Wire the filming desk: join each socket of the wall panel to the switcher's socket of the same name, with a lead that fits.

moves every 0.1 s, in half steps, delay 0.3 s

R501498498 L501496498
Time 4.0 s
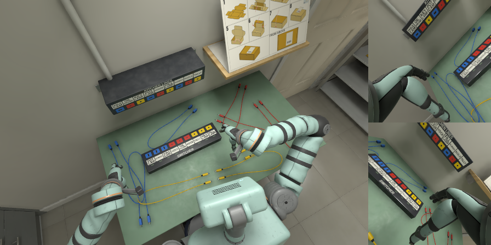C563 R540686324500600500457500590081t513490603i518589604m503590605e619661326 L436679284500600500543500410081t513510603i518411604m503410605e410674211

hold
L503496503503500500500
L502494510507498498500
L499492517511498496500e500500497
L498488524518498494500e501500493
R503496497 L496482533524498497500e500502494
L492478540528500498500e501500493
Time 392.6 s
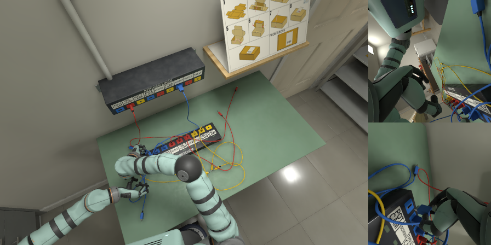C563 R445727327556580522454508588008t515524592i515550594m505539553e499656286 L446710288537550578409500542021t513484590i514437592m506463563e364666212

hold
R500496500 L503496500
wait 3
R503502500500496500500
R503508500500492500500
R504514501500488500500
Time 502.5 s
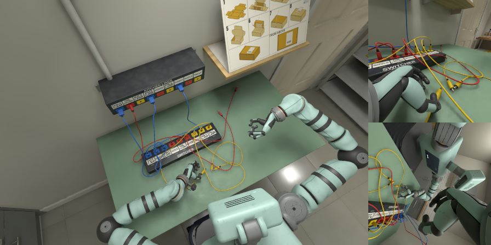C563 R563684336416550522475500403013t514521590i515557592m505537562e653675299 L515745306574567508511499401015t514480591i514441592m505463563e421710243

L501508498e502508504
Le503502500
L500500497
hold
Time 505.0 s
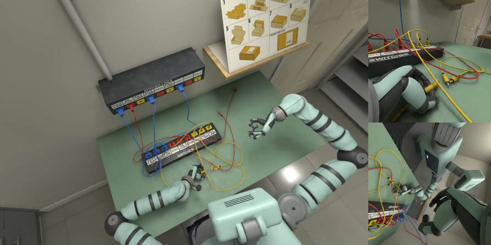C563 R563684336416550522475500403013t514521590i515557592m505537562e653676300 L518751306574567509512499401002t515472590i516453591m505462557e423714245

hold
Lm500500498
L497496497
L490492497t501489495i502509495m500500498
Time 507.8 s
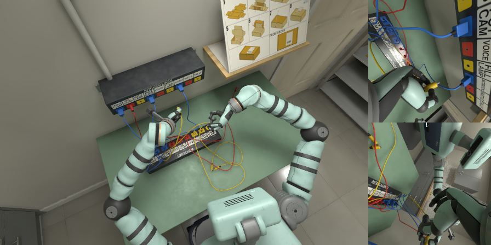C563 R514674342417551521475500403013t514521590i515557592m505537562e616668325 L490667357558503581514401494000t515470589i516453591m505462552e440673262

R500496497 L490500515
Lt502485494i504516489
L498498499502498501500t502489496i503513492
hold
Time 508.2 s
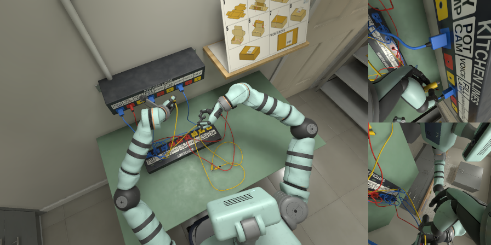C563 R508673343416550522475500403013t514521590i515557592m505537562e612667325 L485666367556503583511401496000t515470589i515453591m505462552e445673267

Lt502491497i503511493
Lt502493498i502509495
hold
hold
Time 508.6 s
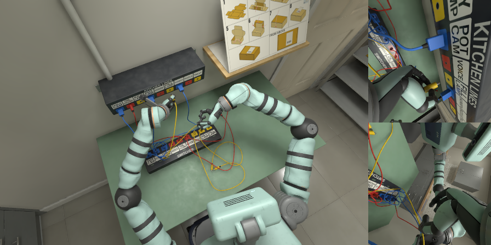C563 R508673343416550522475500403013t514521590i515557592m505537562e612667325 L485666368555503584512401495001t515471589i515453592m505462552e445673267

R501498496 Li501509494
hold
hold
hold
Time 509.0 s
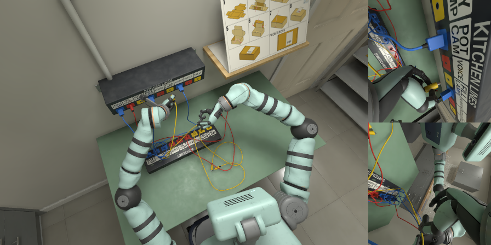C563 R508673343416550522475500403013t514521590i515557592m505537562e612667325 L485666368555503584512401495002t515472590i517453592m505462552e445673267

hold
L499496502496498499500
L499496507494496498500
L500494516491494495500
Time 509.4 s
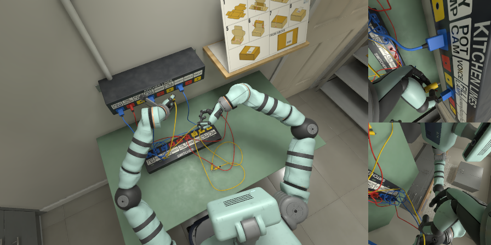C563 R508673343416550522475500403013t514521590i515557592m505537562e612667325 L485666368555503584512401495002t515472590i515453592m505462552e445673267

L499494520490492494500
L496496517493494496500t501491497i502510494
L494496513496496499500t501492497i502509494
L494498508
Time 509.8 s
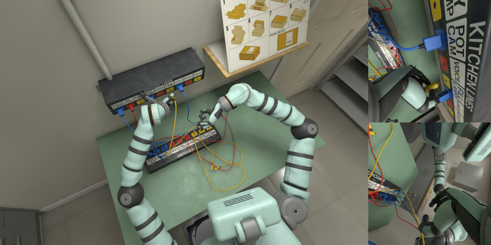C563 R508673343416550522475500403013t514521590i515557592m505537562e612667325 L484666371552506585509400501002t515472590i515453592m505462552e451671270

R500496497 L496498505i501510493
Lt502489495i501511492
Lt503487494i501513491
Lt504485493i501514490
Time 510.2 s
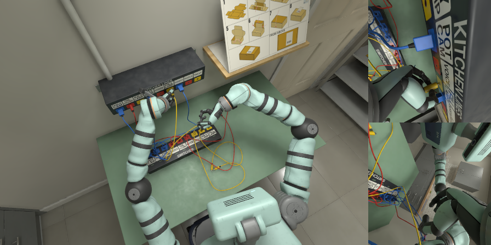C563 R509673343416550522475500403013t514521590i515557592m505537562e612667325 L484666374550508586508400505002t514472590i517453591m505462552e455670272

Lt504484492i502515489
Lt504482490i503516488
Li504516489
hold
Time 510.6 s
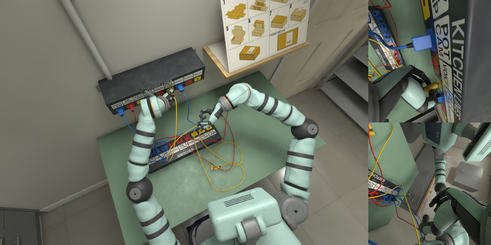C563 R509673343416550522475500403013t514521590i515557592m505537562e612667325 L484666374550508586508400505001t514471590i516454590m505462552e455670272

hold
L494496500t505479488i505518487
L493496505t505477485i505520484
L492498509t505477485i505521483
L490500512t505477485
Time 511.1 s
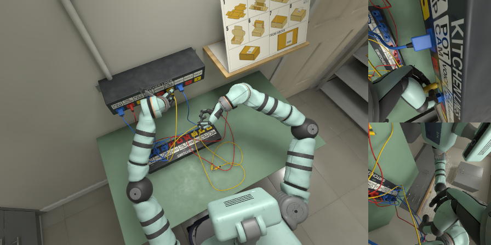C563 R509673343416550522475500403013t514521590i515557592m505537562e612667325 L484665375550508586508400505000t514471590i516454590m505462552e456670272

L487500513i506522482
R494500500500500500500 L486500514t504478485i505522483
L484502513
hold
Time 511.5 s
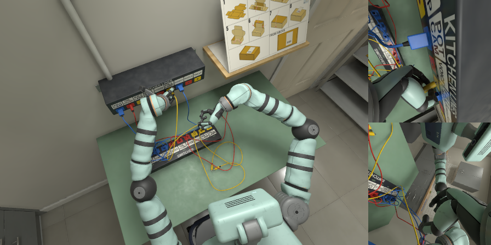C563 R509673342416550522475500403013t514521590i515557592m505537562e612667326 L484665376550508586508400505000t514469589i516454591m505461551e459669273

L489500504
L491500498
L493500496
hold
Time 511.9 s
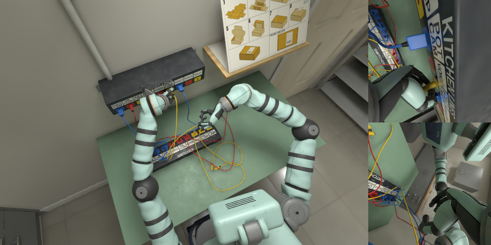C563 R509673343416550522475500403013t514521590i515557592m505537562e612668326 L484665376550508586508400505000t514469589i516454591m505461551e459669274

hold
Lt506475482i506522481
Lt504480487i504518486
L491496492t501493496i501507496m500500501
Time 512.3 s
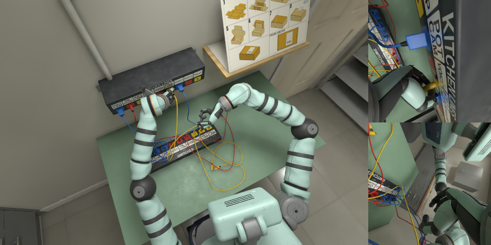C563 R509673343416550522475500403013t514521590i515557592m505537562e612667326 L484666376550508586508400505000t513469590i516456591m505461551e458670273

L492498491t500501500i500499500
L495498488t501502499
L496496486t501502499i500499499
Lt501501499i500499499
Lt501504499i500494498m500501502
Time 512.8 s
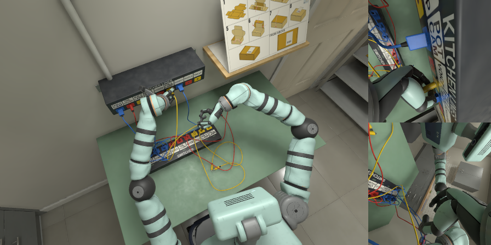C563 R508673343416550522475500403013t514521590i515557592m505537562e612667326 L483666376550508586508400505000t512470591i515454593m505461551e456670272

Lt501508499i499490498m500501504
L500498494t501508500i499489498m500502506
R500498497 Lt501503500i499495500m500500508
Lt501499501m500501505
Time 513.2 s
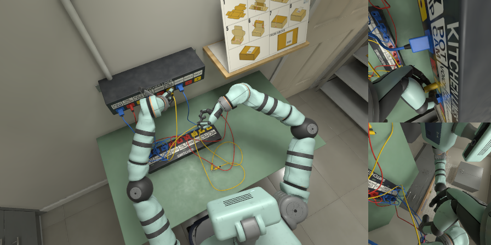C563 R508673343416550522475500403013t514521590i515557592m505537562e612667325 L483665375550508586508400505006t513474590i515450592m505462552e455670272

Li500502501m500501506
Lt500498500m499500506
L502498494
L505498491m499499505
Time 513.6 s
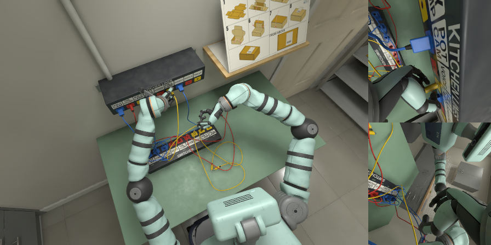C563 R508673343416550522475500403013t514521590i515557592m505537562e612667325 L483666375550508586508400505013t514479591i514443591m506463559e455670272

L507498485m500499504
L510496479
L511496478
L505496481
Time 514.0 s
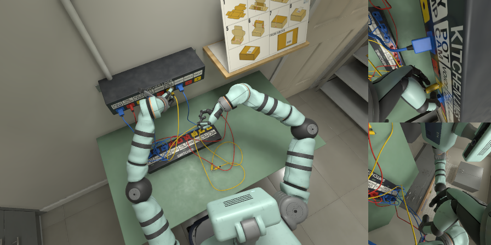C563 R508673343416550522475500403013t514521590i515557592m505537562e612667325 L483666374550508586508400505011t514477590i514444592m505463564e453670271

L503498487m500499500
Lm500499499
hold
Lm500500499
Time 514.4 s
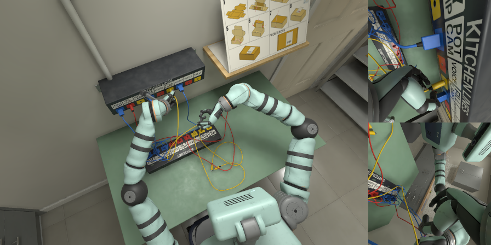C563 R508673343416550522475500403013t514521590i515557592m505537562e612667325 L485666370550508586508400504011t514477590i514444592m505463567e450670269

L501496496m500501499
Lm500501498
Lm500501498
Lm500501497
L502496494
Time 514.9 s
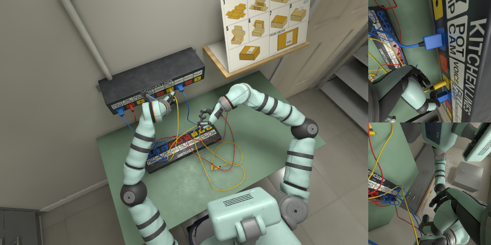C563 R508673343416550522475500403013t514521590i515557592m505537562e612667325 L485666370550508586508400505011t514477590i514444592m505462565e450670269

Lm501501497
L500496494
hold
hold
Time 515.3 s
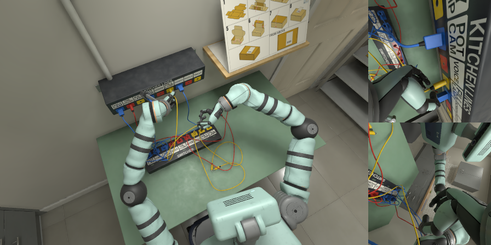C563 R508673343416550522475500403013t514521590i515557592m505537562e612667325 L485666370550508586508400505011t514477590i514444592m505463562e450670269

Lm499500501
Lt500496500i500504500
Lt500495500i500505500
Lm500499501
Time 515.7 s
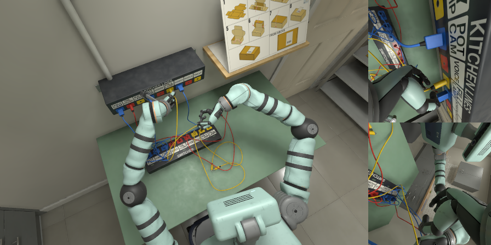C563 R508673343416550522475500403013t514521590i515557592m505537562e612667325 L485666370550508586508400505010t514477590i514444591m506464561e450670269

Li500505500
Li500505500
Lt500499500i501505500
Lt500499500i501505500
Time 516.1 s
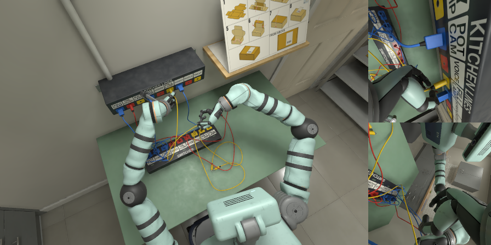C563 R508673343416550522475500403013t514521590i515557592m505537562e612667325 L485666370550508586508400505004t514473590i515448592m505464562e450670269

Lt500497500i501505500
Lt500496500i500500499
Lt500496500i500499499
Lt500498499i500504498
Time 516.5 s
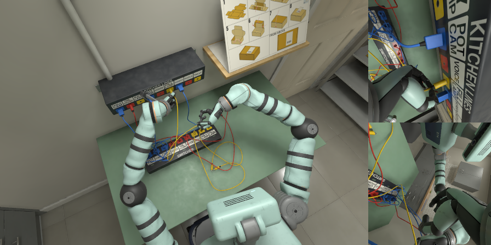C563 R508673343416550522475500403013t514521590i515557592m505537562e612667325 L485666370550508586508400505000t514471590i516453592m505463562e450670269

Lt501491494i502512493m500500498
Lt503484489i504519488m500500497
Lt503481487i504520485
Li504519486m500500497
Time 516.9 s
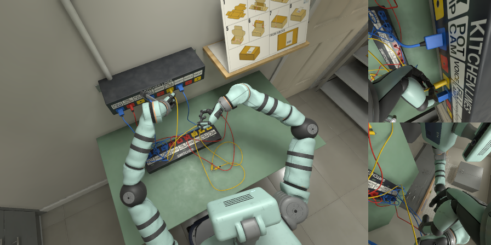C563 R508673343416550522475500403013t514521590i515557592m505537562e612667325 L485666370550508586508400505000t514469591i516454592m505463562e450670269

Lt503482488
Lt502486492i503515490m500500497
Lt501490495i502511494
Lt501491495i502510494m500500497
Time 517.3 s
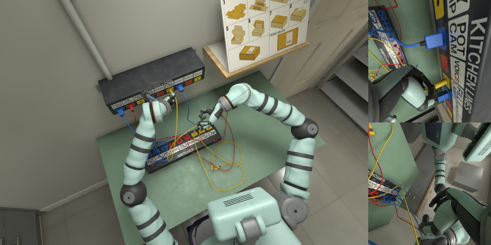C563 R509673343416550522475500403013t514521590i515557592m505537562e612667325 L485666370550508586508400505000t515468590i516456591m505463559e450670269

Lt502488493i503513492
Lt502485491i503514490m500500498
L498498499t503483489i504517488m500500498
L496498502t503481487i504518485
L495498503t503480486i504519484m500499498
L494500508
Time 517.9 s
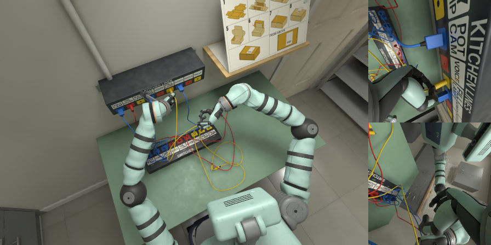C563 R508673343416550522475500403013t514521590i515557592m505537562e612667325 L485666370550508586508400505000t515469590i516456592m505463555e450670269

L492502509i504519485
L491502511t503481487
L491500511
L488498514
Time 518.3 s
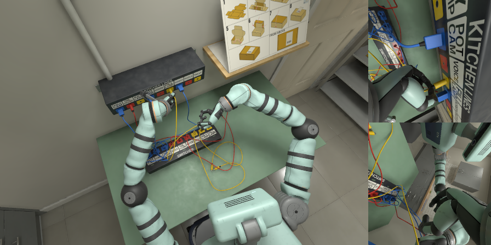C563 R509673343416550522475500403013t514521590i515557592m505537562e612668326 L485665370550508586508400505000t515468590i516456591m505462552e451670270

L489500517
L487500518
L485500518
hold
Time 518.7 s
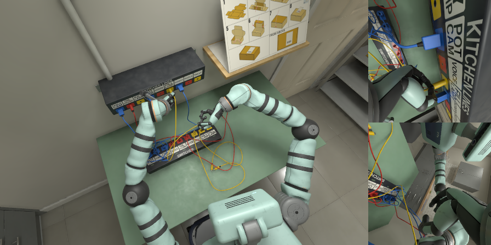C563 R509673342416550522475500403013t514521590i515557592m505537562e612668326 L485666371550508586508400505000t514468589i516456591m505462552e452670270

L487500515
L491500505
L493500499
L494500500
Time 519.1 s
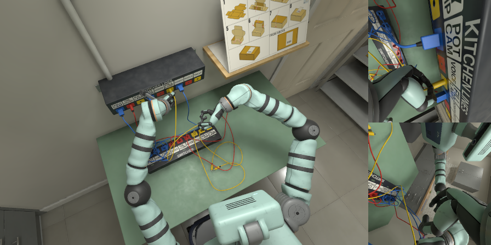C563 R509673342416550522475500403013t514521590i515557592m505537562e612668326 L485665371550508586508400505000t514467589i516455590m505462552e453670271

hold
hold
hold
R502500501509500502500 L497498500t503483489i504518487m500500501
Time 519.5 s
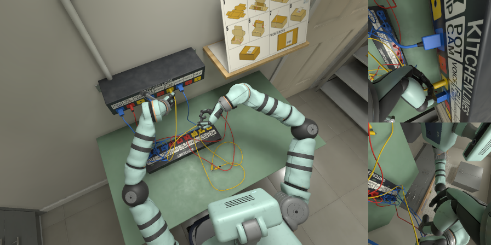C563 R509673343416550522475500403013t514521590i515557592m505537562e612668326 L485666371550508586508400505000t514467589i516456591m505462552e451670270

R508504506520500504500 L498498499t502491495i502509494m500501504
R518510513539500507500 L500498500t501504500i499495499m500501505
R528514516553498508500 L498496499t500511502i498487501m500502507
R540514523565498507500 L496496492500500500500t500512502i498486501m500500507
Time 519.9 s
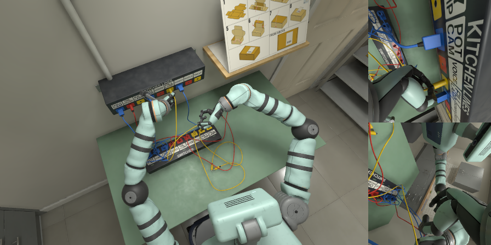C563 R509673343416548524475504403013t514521590i515557592m505537562e614668325 L485666371550508586508400505000t514467589i516456591m505462553e451670270

R545516530570496504500e549502479 L494494482
R551518532570494501500 L491486467t500503500i499496500
R554520535572492498500 L489476454i500501500
R557520540572492492500 L491462445498500499500i500501500
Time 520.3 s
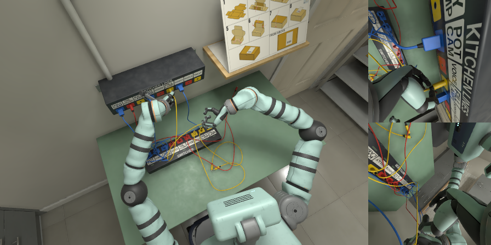C563 R518677351412525541475549416013t514521590i515557592m505537562e625669321 L484665370550508586508400505013t514479591i514442591m505463561e449670268

R559520545570490488500 L495450438498498496500
R561522546568488484500 L494452427490496487500
R564524548568488481500 L488460414480492478500
R563522550568486478500 L479478401470486467500
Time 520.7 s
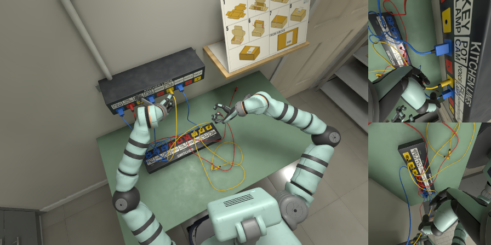C563 R529681359410506543481583448013t514521590i515557592m505537562e636671316 L482659360549508587507400505013t514479590i514443591m505463562e443667261

R563522550565484476500 L468498392464482456500
R561524549563484472500 L458518389460480454500
R561524549563482469500 L452532389459480452500
R559524547561482465500 L450544395460482454500
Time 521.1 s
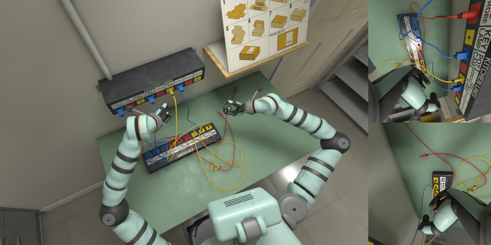C563 R543686370406499534497600496013t514521590i515557592m505537562e643675311 L479653340543513589485403521013t514479590i514443591m505463562e433666250

R558526546559482464500 L448550397461482457500
R556528542556480461500 L447554398459482455500
R553528539554480457500 L448556404460482454500
R549528538553480456500 L448556407459480452500e481524382
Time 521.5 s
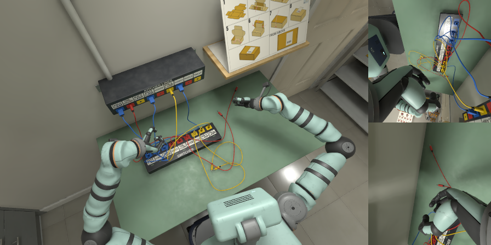C563 R556693381403509521518588544013t514521590i515557592m505537562e647677308 L468662317536525590449424541013t514479590i514443591m505463562e419675231

R546530536551478454500e499500502 L450556411457480451500e497506380
R541532532548478452500 L456548421459482452500
R537532528547478450500 L463538435462482458500
R530536523541480454500 L475526455472486468500
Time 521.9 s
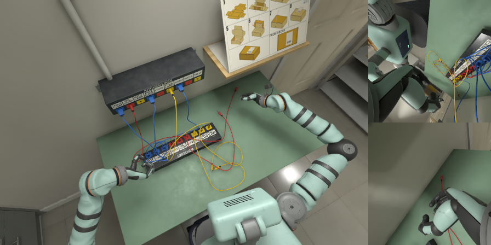C563 R568701391407533514531553579013t514521590i515557592m505537562e648678307 L457675296533539586421462548013t514479590i514443591m505463562e415680204

R524534518535482459500 L485514474483492480500
R517526511524488471500 L493504489492498491500
R509514505514494483500 L498500496497500497500
hold
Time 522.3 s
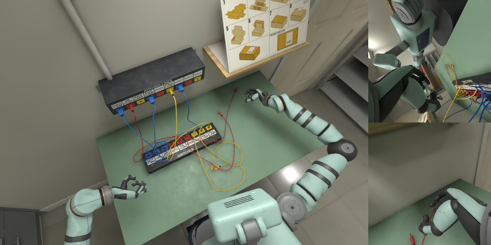C563 R576710397421560515528512595013t514521590i515557592m505537562e648679308 L450683283536549580409497542013t514479590i514443591m505463562e419676189

R500498497
R500496497500500500500
hold
hold
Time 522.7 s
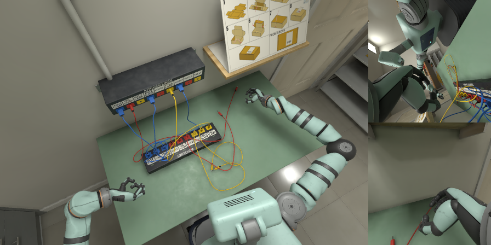C563 R578714398428567518524500597013t514521590i515557592m505537562e648679308 L449684282536550579409500542013t514479590i514443591m505463562e419676189

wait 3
L501500498
hold
R501498498
hold
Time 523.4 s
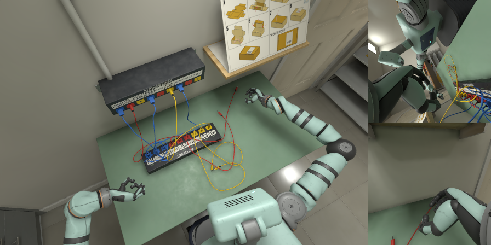C563 R578714398428567517524500597013t514521590i515557592m505537562e648679308 L449684283536550579409500542013t514479590i514443591m505463562e419676189

hold
B500504500
B501517500
B502532500
B502542500
